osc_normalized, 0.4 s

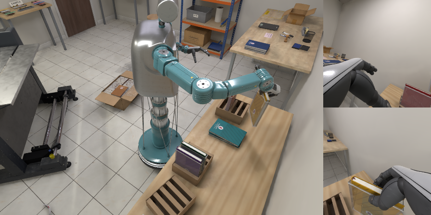R 591 -339 386, -2 49 -87, 99 -12 -9, 18, tips 15 31 124, 24 63 125, 7 63 125. L 336 207 293, 47 -78 -41, -88 -35 -33, 96, tips 15 12 123, 21 -106 124, 4 -106 125. Base. Camera 50 -1170 1093, -2 72 -70, 100 1 -2

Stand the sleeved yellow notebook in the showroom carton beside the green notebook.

[-0.280, -0.444, -0.237, -0.019, 0.017, 0.376, 0.94, 0.000, 0.000, 0.000, 0.000, 0.000, 0.000, 0.000, 0.000, 0.000, 0.000, 0.000, 0.000, 0.000, 0.000, 0.000, -1.00, 0.000, 0.000, 0.000, 0.000, 0.000, 0.000, 0.000, 0.000, 0.000, 0.000, 0.000, 0.000]
